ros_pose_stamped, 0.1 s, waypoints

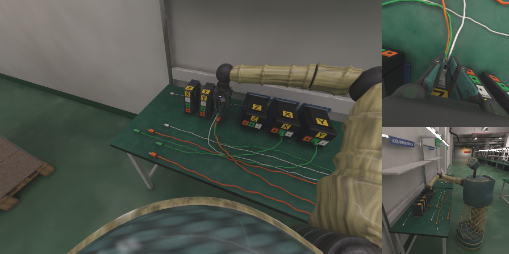R 739 -264 142, 1 -2 -100, 51 86 -1, 12. Base. Head -8 47. Camera 128 -11 679, 68 -9 -73, -14 -99 0
pose: {position: {x: 0.7389, y: -0.2637, z: 0.1420}, orientation: {x: 0.263, y: 0.965, z: -0.006, w: 0.006}}
gripper: {position: 0.0118}
base: {forward: 0.0000, left: 0.0000, turn_left: 0.000}
head: {pan: -0.138, tilt: 0.818}

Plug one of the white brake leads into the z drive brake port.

pose: {position: {x: 0.7503, y: -0.2693, z: 0.1420}, orientation: {x: 0.263, y: 0.965, z: -0.007, w: 0.012}}
gripper: {position: 0.0000}
head: {pan: -0.133, tilt: 0.814}
